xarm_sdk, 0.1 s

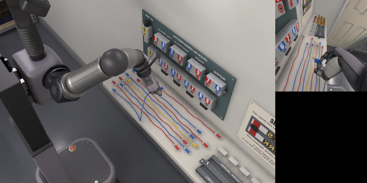R 441 -278 189, 47 2 -88, -38 -90 -23, 1, tips 15 28 90, 16 46 91, 5 38 52, -9 37 46. Base. Camera -143 -952 1269, 36 52 -77, 80 -60 -4
arm.set_servo_cartesian([441.1, -278.0, 188.8, -165.6, -24.6, -28.8])
arm.set_gripper_position(13)
arm.move_thumb(14.9, 28.5, 90.3)
arm.move_index(16.0, 46.5, 90.9)
arm.move_middle(5.3, 38.2, 52.1)
arm.move_ring(-8.7, 36.7, 46.3)
base.move(0.0, 0.0, 0.0)

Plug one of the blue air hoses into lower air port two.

arm.set_servo_cartesian([463.7, -217.5, 182.2, -161.9, -24.4, -19.3])
arm.set_gripper_position(0)
arm.move_thumb(15.9, 41.0, 83.8)
arm.move_index(18.0, 34.5, 82.9)
arm.move_middle(5.3, 38.6, 51.6)
arm.move_ring(-8.7, 36.6, 46.1)
